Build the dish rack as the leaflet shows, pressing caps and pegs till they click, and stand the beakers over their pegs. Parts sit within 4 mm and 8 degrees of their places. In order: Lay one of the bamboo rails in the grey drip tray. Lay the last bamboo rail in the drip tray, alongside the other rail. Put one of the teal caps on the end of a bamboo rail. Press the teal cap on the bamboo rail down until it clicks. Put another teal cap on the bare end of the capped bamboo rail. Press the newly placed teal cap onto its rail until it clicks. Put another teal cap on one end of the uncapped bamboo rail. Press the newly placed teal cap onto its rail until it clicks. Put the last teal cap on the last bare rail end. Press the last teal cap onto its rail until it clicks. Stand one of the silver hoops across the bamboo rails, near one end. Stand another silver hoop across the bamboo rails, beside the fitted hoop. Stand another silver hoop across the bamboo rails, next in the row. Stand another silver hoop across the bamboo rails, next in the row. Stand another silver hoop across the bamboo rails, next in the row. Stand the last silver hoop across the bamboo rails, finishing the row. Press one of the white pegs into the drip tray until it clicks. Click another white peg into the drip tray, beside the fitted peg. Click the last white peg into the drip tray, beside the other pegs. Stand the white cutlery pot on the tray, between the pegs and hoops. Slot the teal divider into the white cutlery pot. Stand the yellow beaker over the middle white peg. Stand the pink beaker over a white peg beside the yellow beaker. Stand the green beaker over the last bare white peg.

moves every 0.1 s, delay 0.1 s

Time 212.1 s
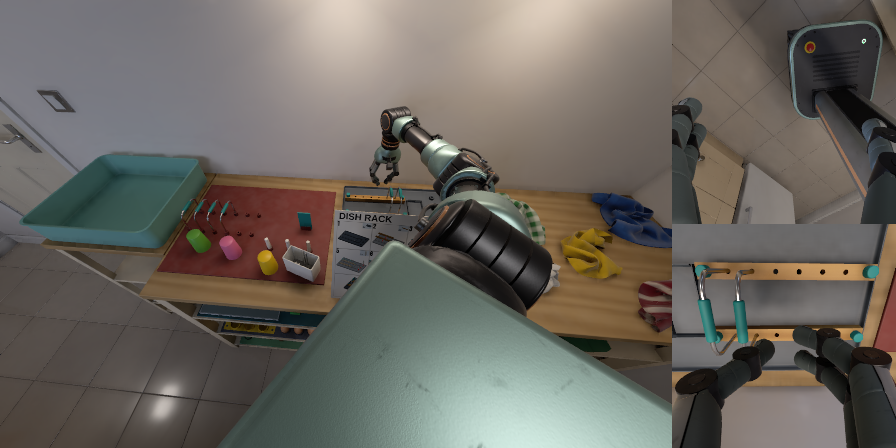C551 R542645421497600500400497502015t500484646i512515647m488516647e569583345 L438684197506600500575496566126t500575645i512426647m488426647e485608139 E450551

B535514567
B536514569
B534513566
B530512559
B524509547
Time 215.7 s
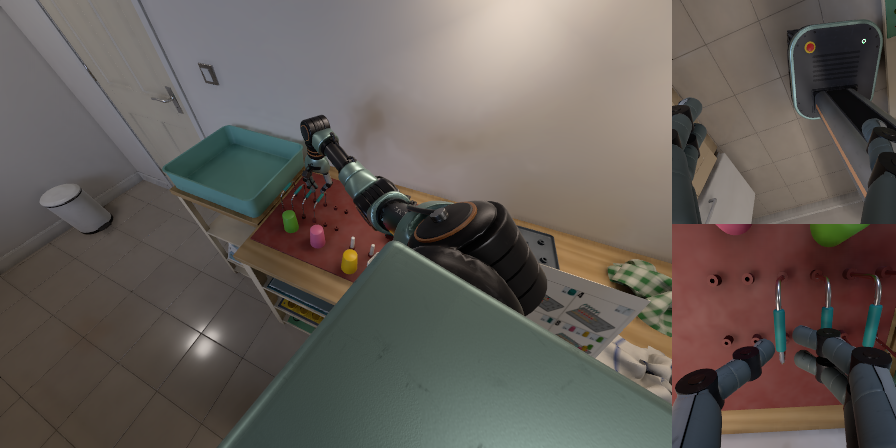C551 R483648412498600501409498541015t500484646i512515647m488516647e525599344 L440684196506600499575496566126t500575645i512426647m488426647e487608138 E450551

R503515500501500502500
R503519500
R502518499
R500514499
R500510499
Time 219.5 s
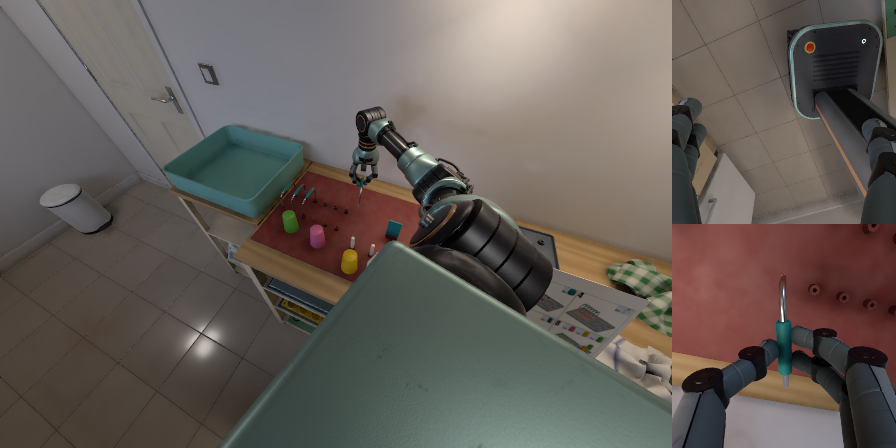C551 R527645419498600501401498512007t500488646i512512646m488512647e559590346 L439684196506600499575496566126t500575645i512426647m488426647e487608138 E450551

R538498504500492500500
R527498503500495499500
R513498500500497499500
hold
hold
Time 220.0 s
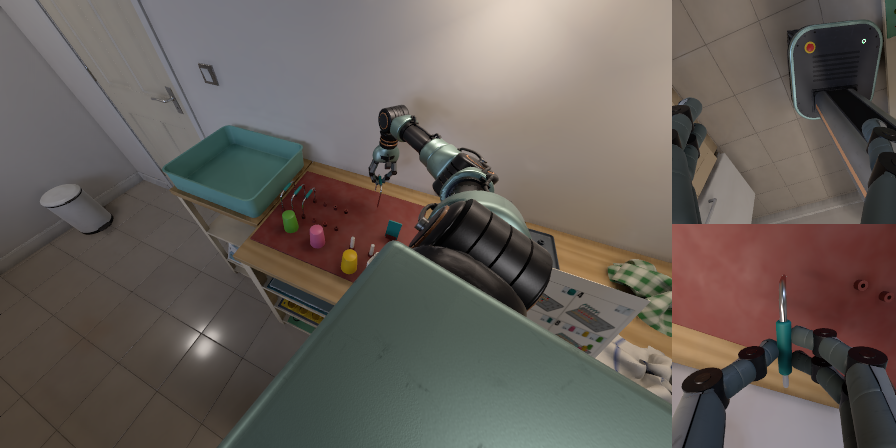C551 R542644421499600500400499501007t500488646i512512646m488512647e568583345 L439684196506600499575496566126t500575645i512426647m488426647e487608138 E450551

hold
B500500499
B497499491
B491498476
B484496460
B479496447
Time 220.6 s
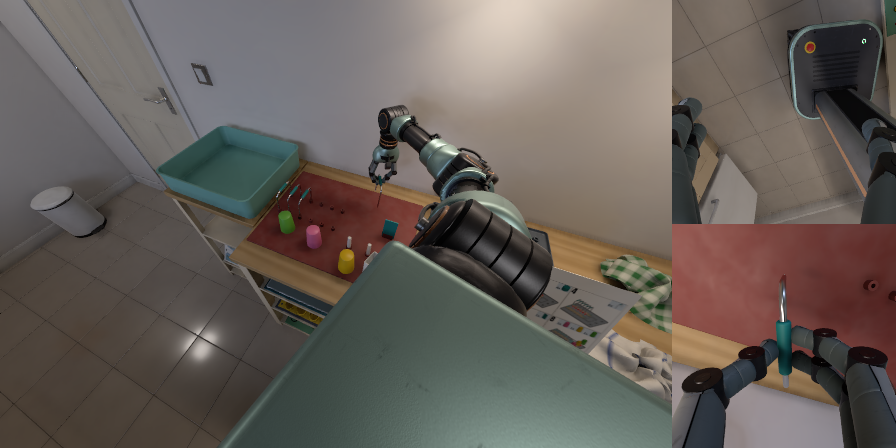C551 R542644421499600500400499501007t500488646i512512646m488512647e570583345 L440684196507600499575496566126t500575645i512426647m488426647e489608138 E450551

B475495436
B474495432
R499498498 B474494431
B477495436
B480496444
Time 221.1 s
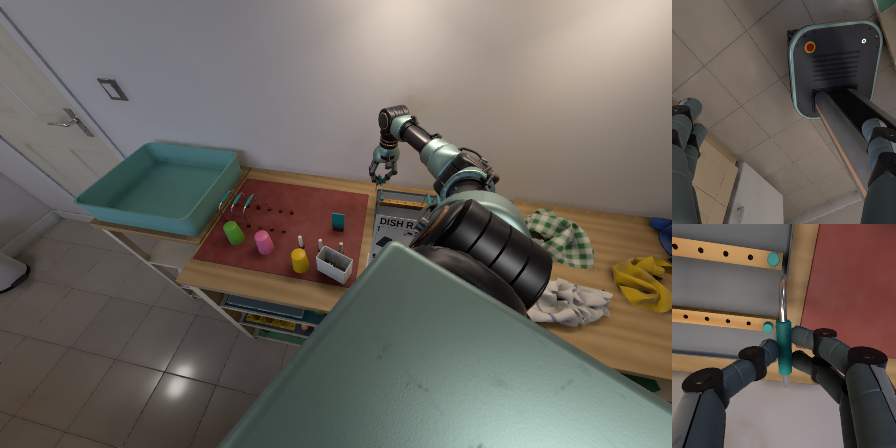C551 R542644421499600500400499501007t500488646i512512646m488512647e567583345 L439684196506600499575496566126t500575645i512426647m488426647e486608138 E450551

B484497458
B490498475
hold
hold
hold
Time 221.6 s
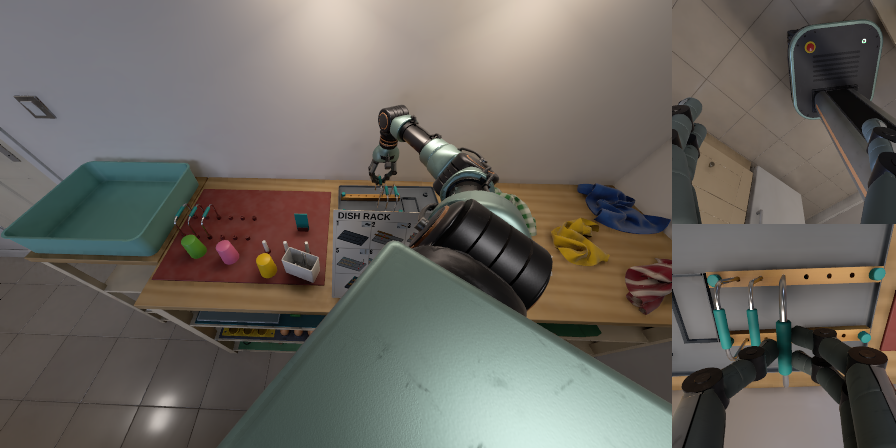C551 R541644421498600500400498501007t500488646i512512646m488512647e567583346 L439684196506600500575496566126t500575645i512426647m488426647e485608139 E450551

hold
hold
hold
hold
hold
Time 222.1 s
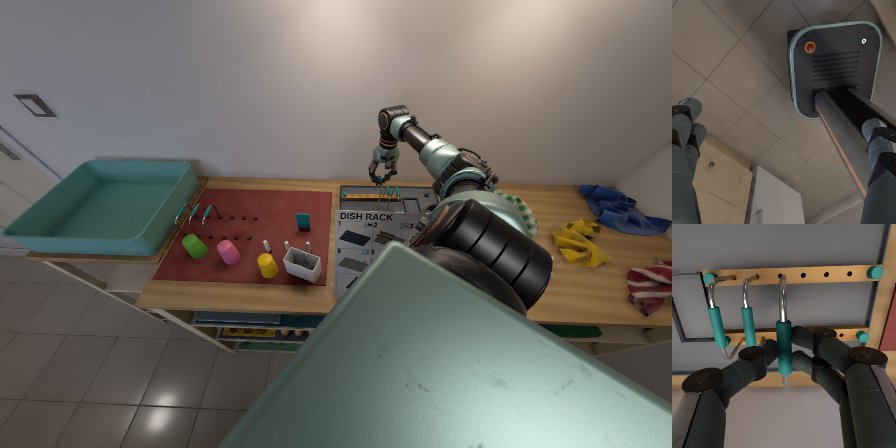C551 R542644421499600500400499501007t500488646i512512646m488512647e568583345 L440684196506600499575496566126t500575645i512426647m488426647e487608138 E450551

hold
R500503500
R501508501
R501512500500499500500
R500513499
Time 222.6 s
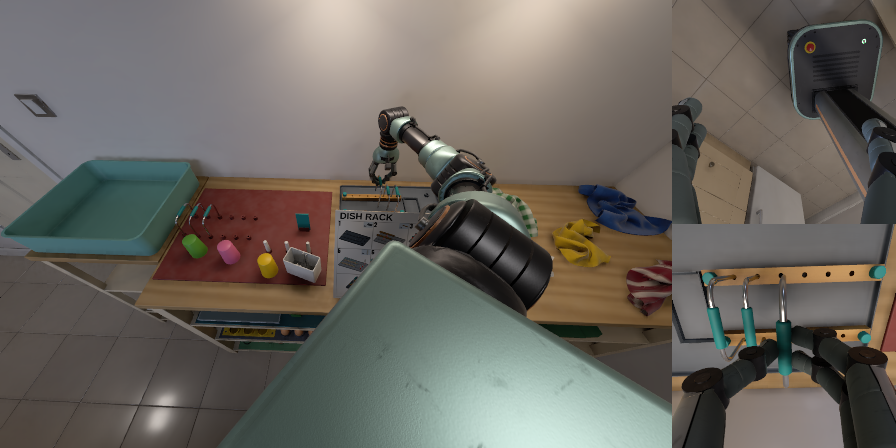C551 R542646421499600500400499501007t500488646i512512646m488512647e567584346 L439684196506600499575496566126t500575645i512426647m488426647e487608138 E450551

R500508499
hold
hold
R501502498501501499500
R501505497501501498500
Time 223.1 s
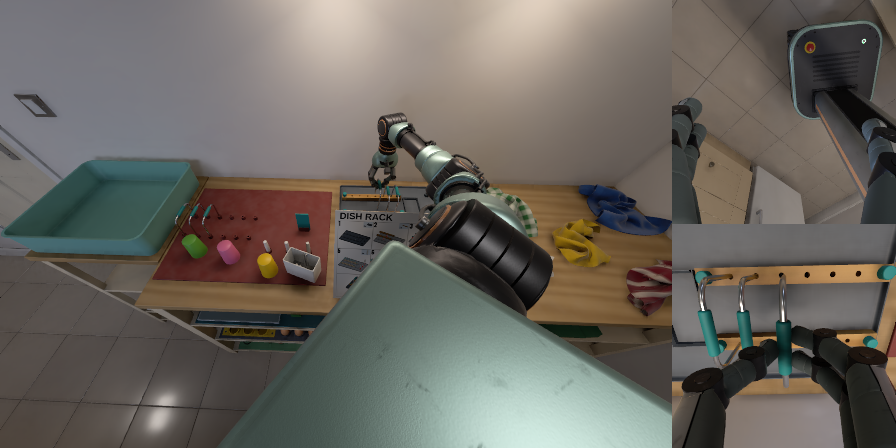C551 R542650421499600500400499500007t500488646i512512646m488512647e565586345 L439684196506600499575496566126t500575645i512426647m488426647e487608138 E450551

R500506498500501498500
R500505499
R499505499
R500505498
Rm500490496
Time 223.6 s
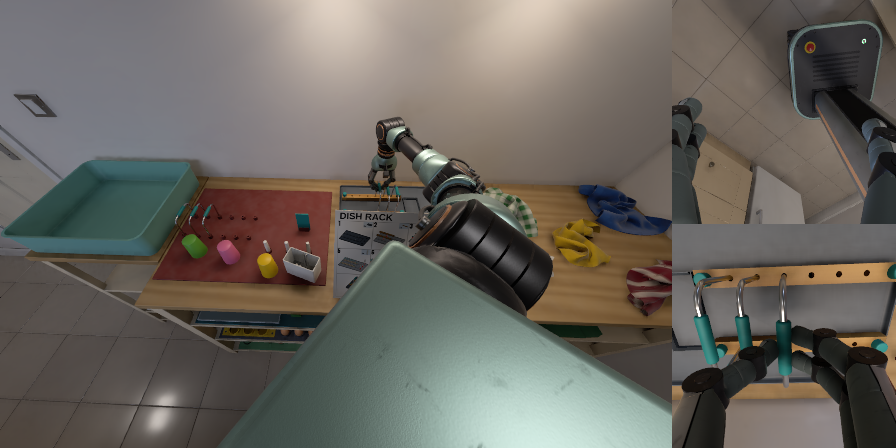C551 R542654421501600500400501501007t500488646i512512646m488512647e564588345 L439684196506600499575496566126t500575645i512426647m488426647e487608138 E450551

hold
hold
R501501499
R502505499
R501507498
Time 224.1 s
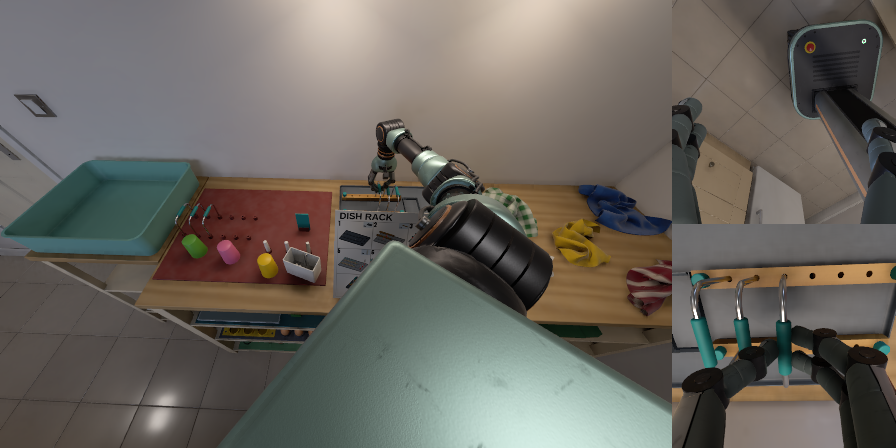C551 R543655421501600500400501501007t500488646i512512646m488512647e563588345 L439684196506600499575496566126t500575645i512426647m488426647e487608138 E450551

R500506498
R500504499
hold
hold
hold
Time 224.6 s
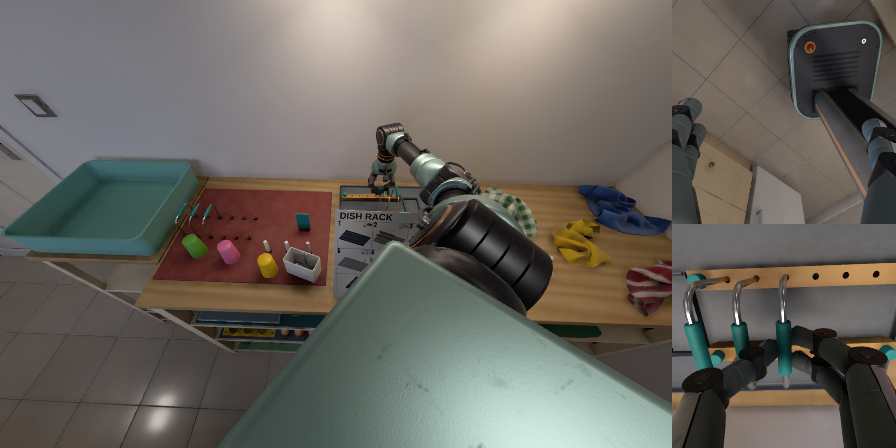C551 R543658422501600500400501501007t500488646i512512646m488512647e562590345 L439684196506600500575496566126t500575645i512426647m488426647e487608139 E450551

Rt500509496i500494498m500492497
Rt500503499i500498499m500497499
R499500499t500499500i500501500m500501500
Rt500498500i500502500m500502500
Rt500497500i500503500m500503500
Rt500497500i500503500m500503500
Rt500497500
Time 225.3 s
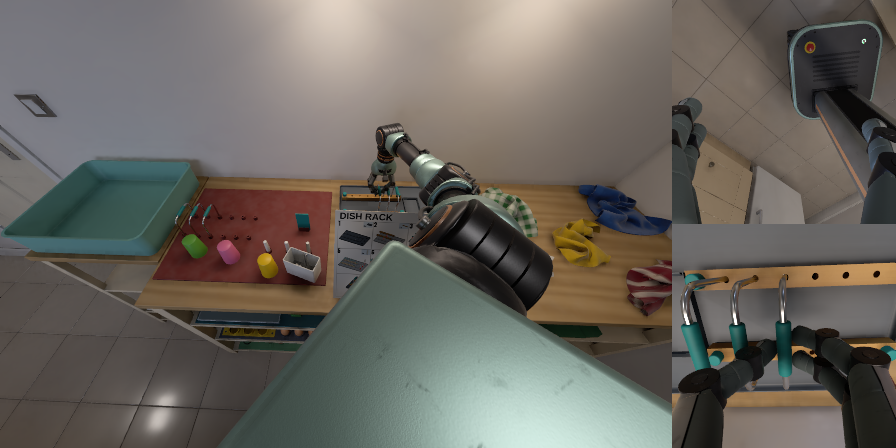C551 R543658421501600500400501501012t500485646i512515646m488514647e562590345 L439684196506600499575496566126t500575645i512426647m488426647e487608138 E450551

R500498498i500501500
hold
hold
R500496499
R500494499
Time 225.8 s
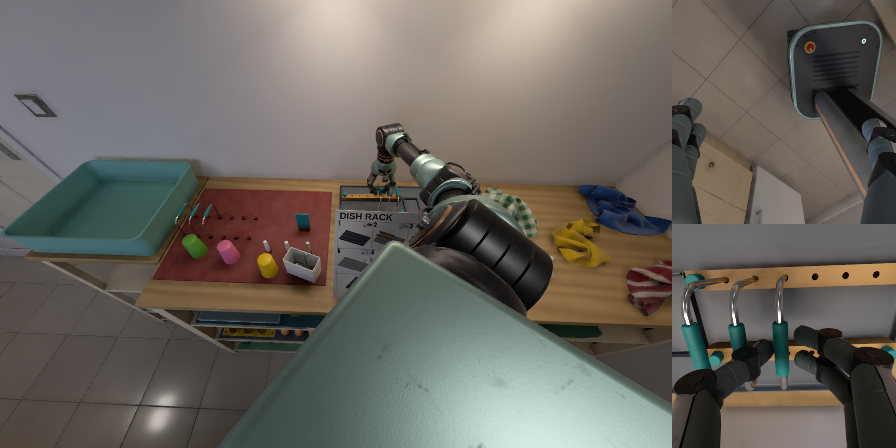C551 R543658421501600500400501501016t500483646i512516646m488516647e562590345 L439684196506600499575496566126t500575645i512426647m488426647e487608139 E450551

R500491499
R500488498
R500480498
R500475498
R500476499
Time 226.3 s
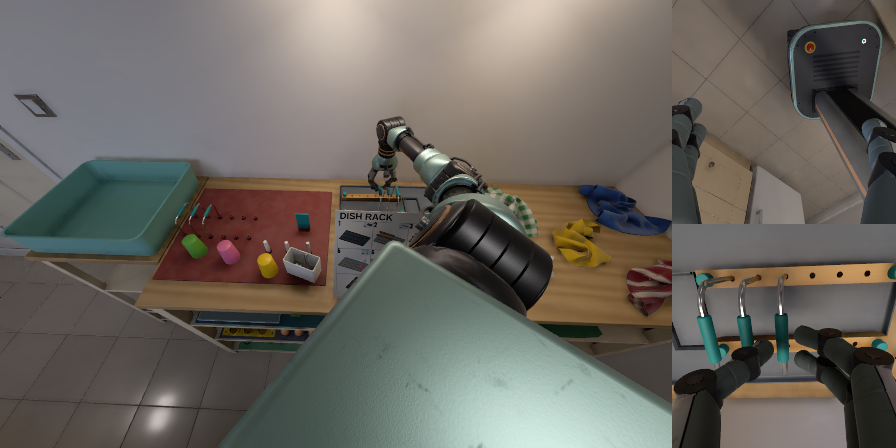C551 R543652421501600500400501501016t500483646i512516646m488516647e565587345 L439684196506600499575496566126t500575645i512426647m488426647e487608138 E450551

R500481499
R499488498
hold
R500499499
hold
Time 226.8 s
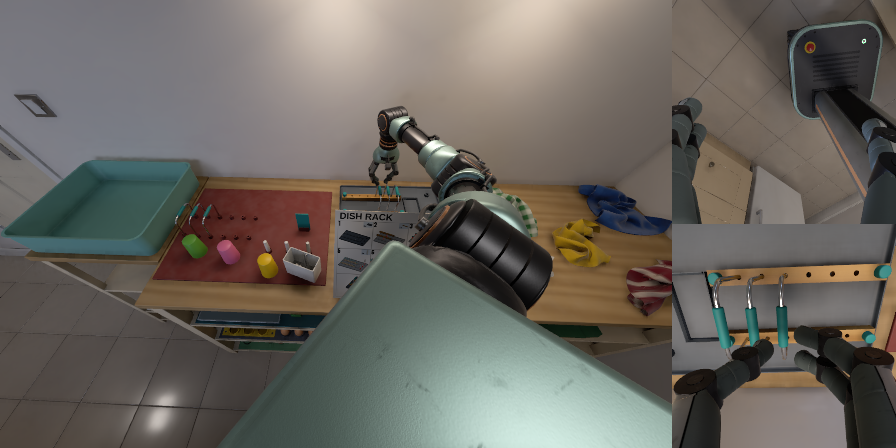C551 R543645421501600500400501501016t500483646i512516646m488516647e567583345 L439684196506600499575496566126t500575645i512426647m488426647e487608139 E450551

hold
B501500501
B508503509
B521508524
B535514539
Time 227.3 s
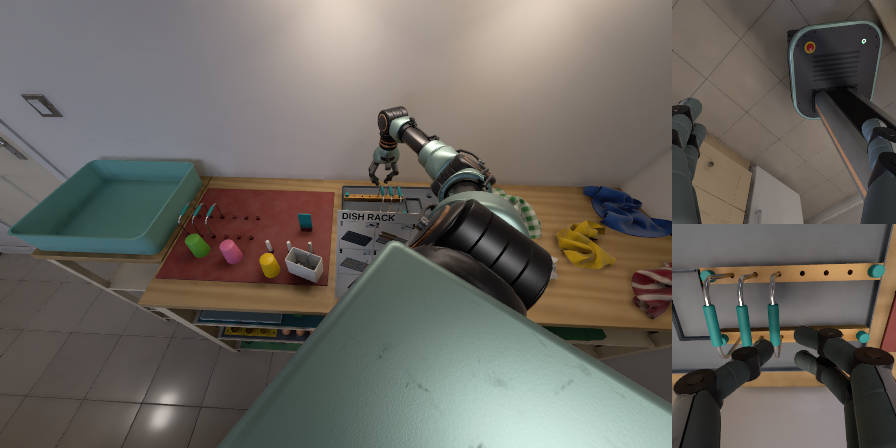C551 R542645421501600500400501501016t500483646i512516646m488516647e567584345 L438684196506600500575496566126t500575645i512426647m488426647e485608139 E450551

B546519551
B551521557
B551521558
B545518552
B534514540
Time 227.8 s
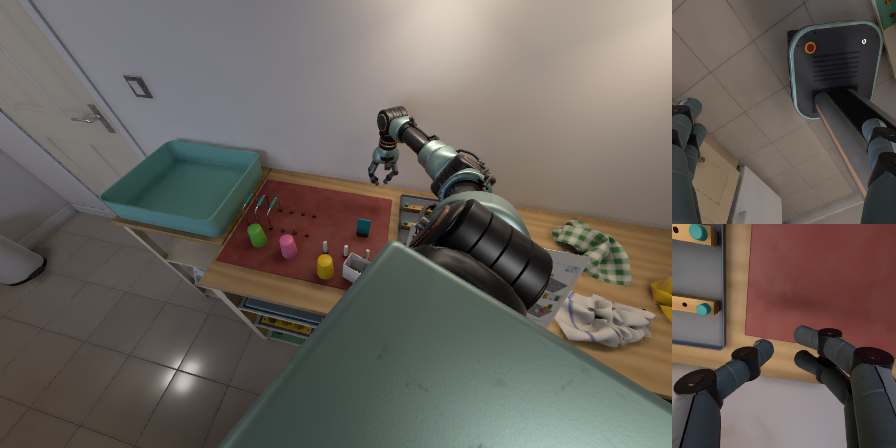C551 R543646421502600500400502501016t500483646i512516646m488516647e574583342 L440684195507600499575496566126t500575645i512426647m488426647e489608136 E450551

B520508523
hold
hold
hold
hold
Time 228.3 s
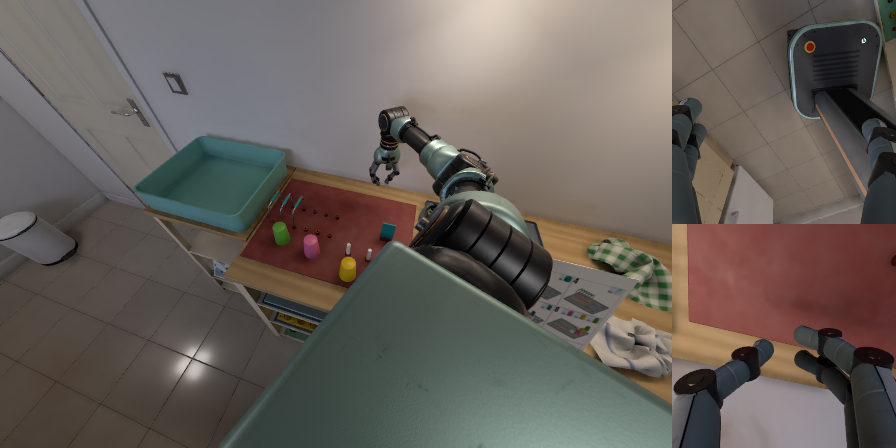C551 R543645421501600500400501501016t500483646i512516646m488516647e568583346 L440684196506600500575496566126t500575645i512426647m488426647e487607138 E450551

hold
hold
hold
hold
hold
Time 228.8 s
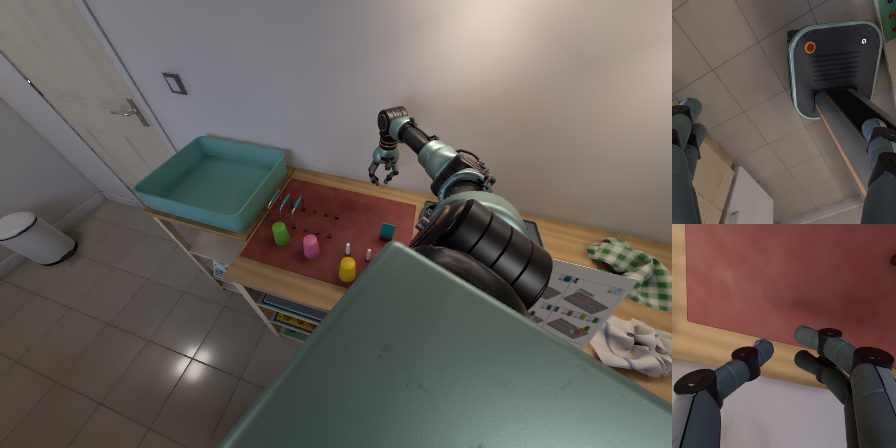C551 R543645421501600500400501501016t500483646i512516646m488516647e568584345 L440684196506600499575496566126t500575645i512426647m488426647e488608138 E450551

hold
R493492497500501500500
R483486496
R469488493500503500500
R455494490500505501500
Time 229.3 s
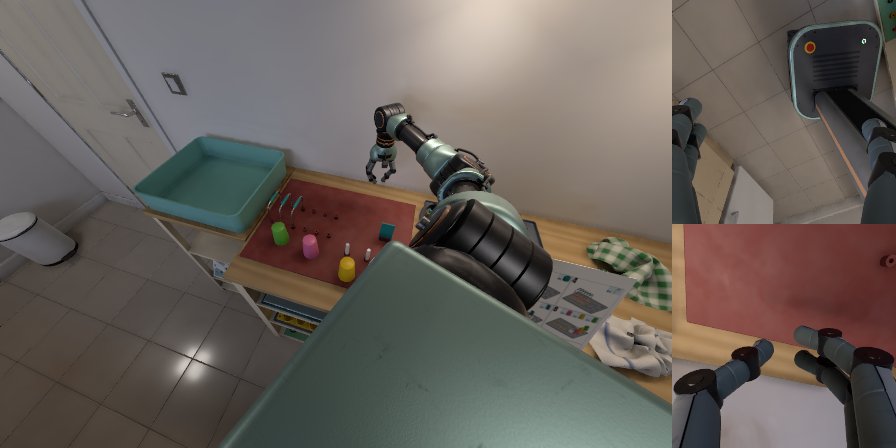C551 R538642420501600500400501503016t500483646i512516646m488516647e567583346 L439684196506600499575496566126t500575645i512426647m488426647e487608138 E450551

R447498488500506501500
R445498488501505501500
R444499488501505501500
R444499488500506501500
R445498488500506500500
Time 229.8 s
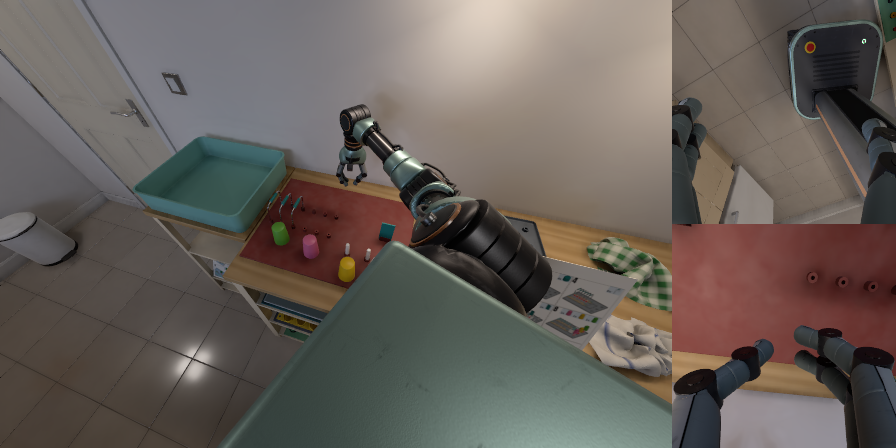C551 R510642415500600501401499513016t500483646i512516646m488516647e552594346 L439684196506600499575496566126t500575645i512426647m488426647e487608138 E450551

R444498487500506500500
R445499487500505501500
R446499488500505501500
R445499488500506501500
R446499488501506501500
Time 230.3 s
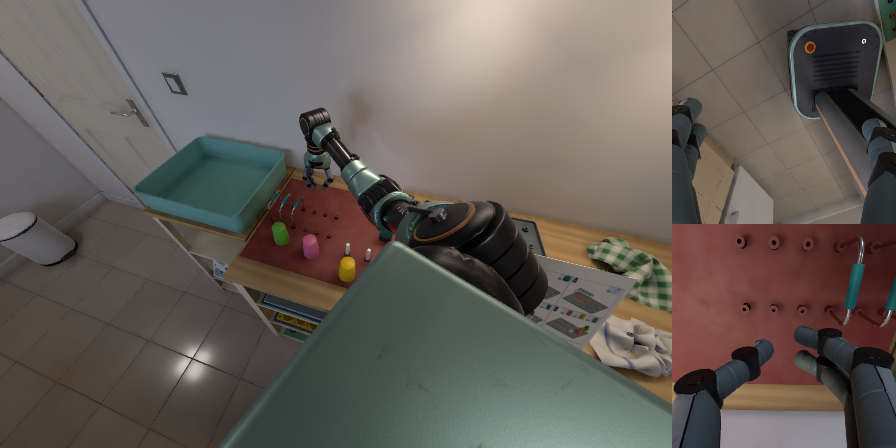C551 R481642409499600500403499523016t500483646i512516646m488516647e527600344 L440684196506600499575496566126t500575645i512426647m488426647e487608139 E450551

R452502489501505501500
R463506491500504501500
R479512494
R492516498
R500511499
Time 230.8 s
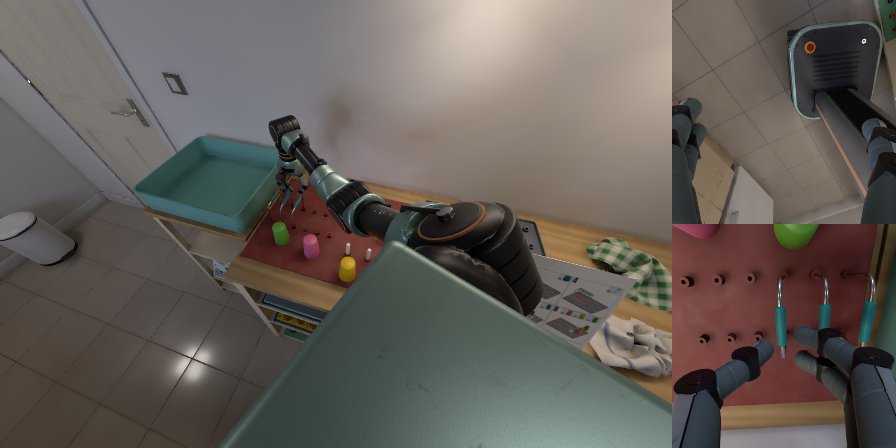C551 R462645405498600500405498530016t500483646i512516646m488516647e509598341 L440684196506600499575496566126t500575645i512426647m488426647e488608139 E450551

R501503499
hold
hold
R501507500501500501500t500497500i500503501m500503500
R503516500i500503501
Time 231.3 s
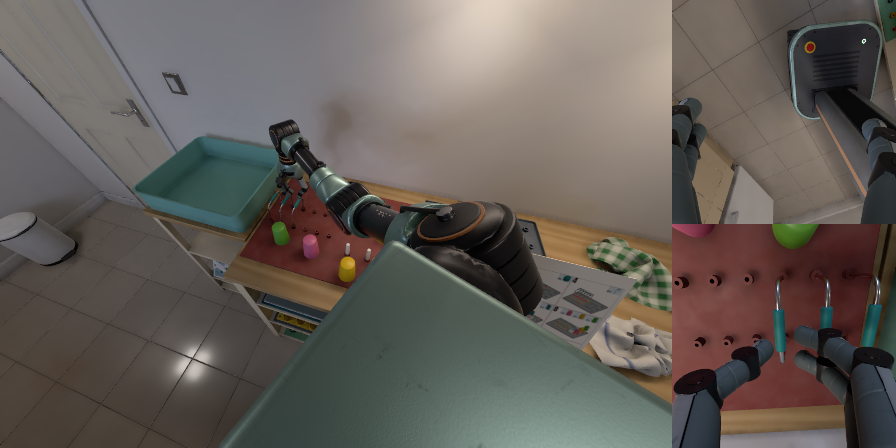C551 R461648405497600501405497530016t500483646i512516646m488516647e509599341 L440684196506600499575496566126t500575645i512426647m488426647e488608138 E450551

R503519499i500503500
R501517500
R500515499
R501511499
hold
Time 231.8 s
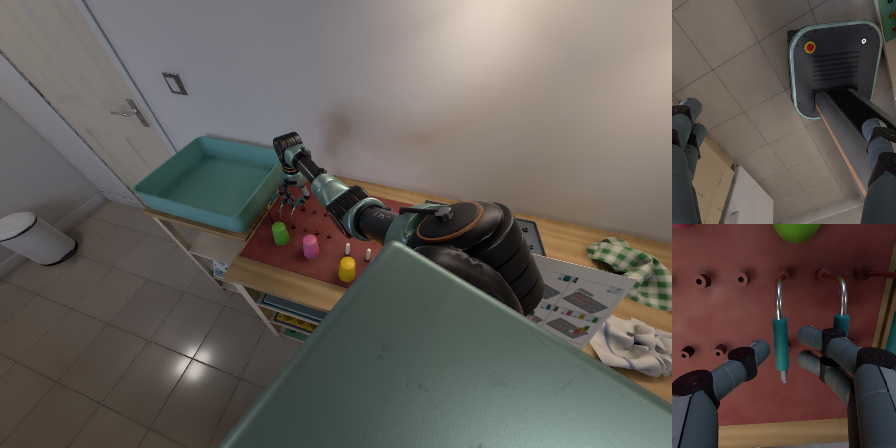C551 R462658405497600501405497530022t500480646i512519647m488519647e509600339 L440684196506600499575496566126t500575645i512426647m488426647e488608138 E450551

R501501499
hold
hold
Rt500506500i500496500m500495500
Ri500495500
Rt500506500m500494500
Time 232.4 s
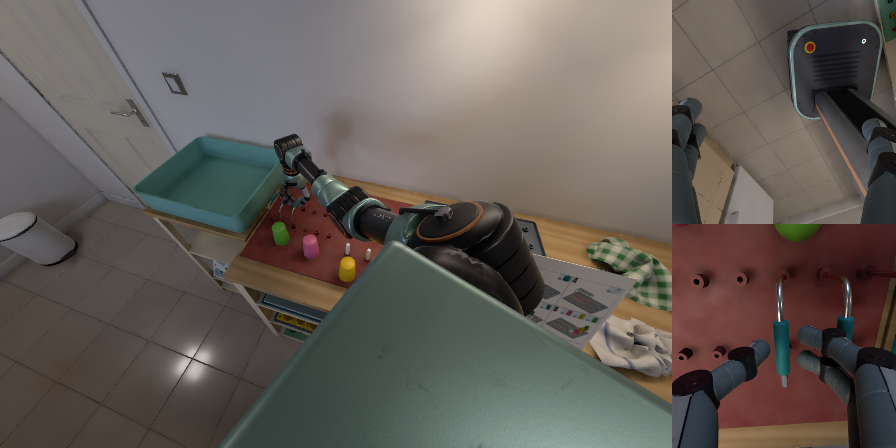C551 R462659405497600501405497530021t500480646i512519646m488518647e509600339 L440684196506600499575496566126t500575645i512426647m488426647e488608138 E450551

Rt500506500i500495500m500494500
Rt500506500i500495500m500494500
Rt500502499i500495500m500499499
Rt500503499i500499500m500497499
Rt500507496i500497498m500494497
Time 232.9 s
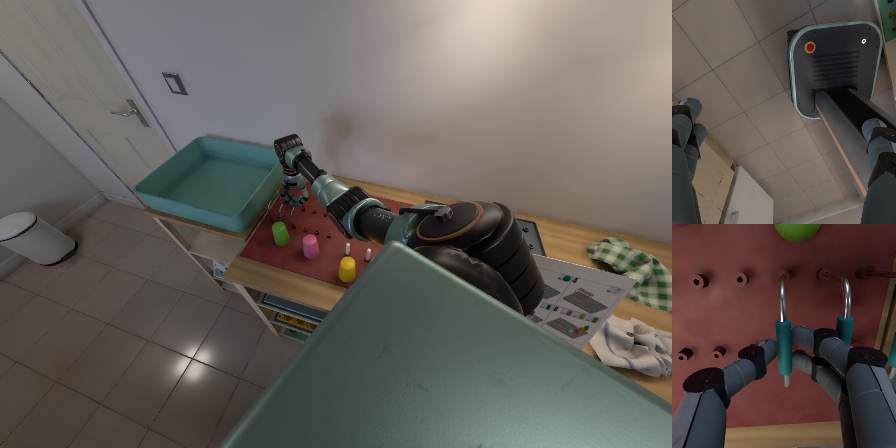C551 R462659406497600501405496530009t500487647i512513647m488513648e509600339 L440684196506600499575496566126t500575645i512426647m488426647e488608138 E450551

Rt500512495i500494497m500491497
Rt500513494i500492496m500490496
Rt500512495
hold
hold
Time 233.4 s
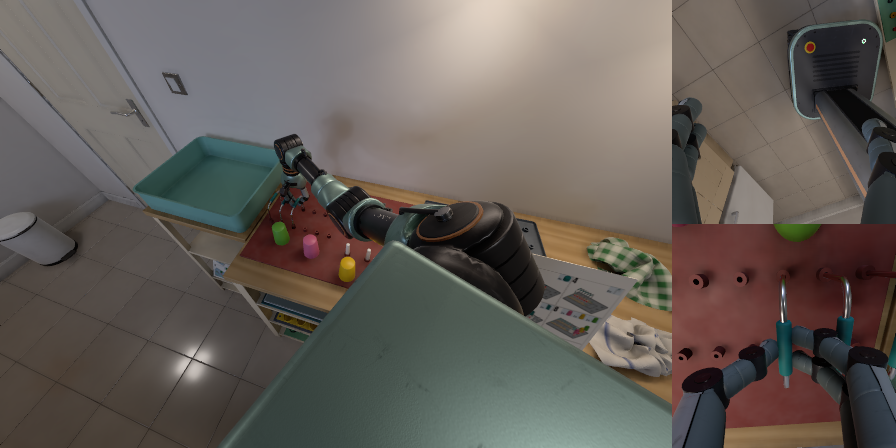C551 R462659405497600501405496530007t500488645i512513646m488512647e509600339 L440684196506600499575496566126t500575645i512426647m488426647e488608138 E450551

R500490499
R501482499
R501477499
R504477499
R515475502500498501500
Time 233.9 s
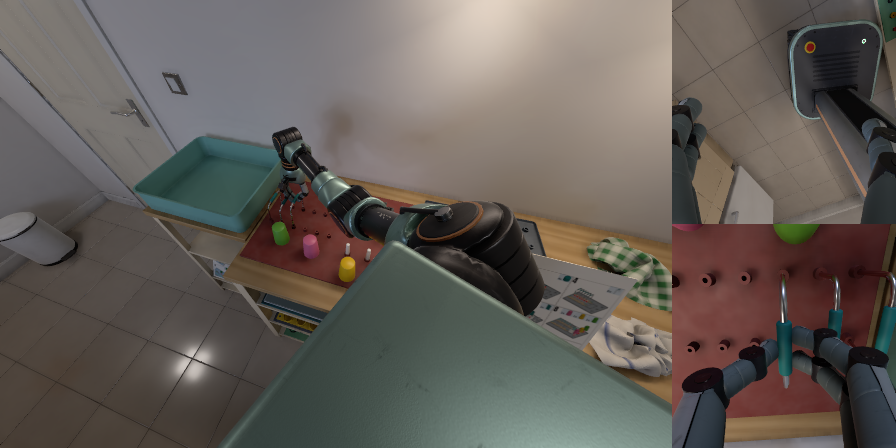C551 R462652405497600501405496530007t500488645i512513646m488512647e510600340 L440684196506600499575496566126t500575645i512426647m488426647e488608138 E450551

R528477504500497500500
R542485507500496500500
R550493509500495500500
R556497510500494500500
R555498510500494500500
